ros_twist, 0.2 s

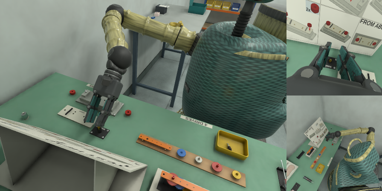R 611 241 897, 38 67 -64, 87 -49 0, 28. Camera 514 632 1329, -11 -76 -64, -99 10 6

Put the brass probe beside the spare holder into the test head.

twist: {linear: {x: -0.006, y: 0.002, z: -0.036}, angular: {x: 0.00, y: 0.00, z: 0.00}}
gripper: {position: 0.028}
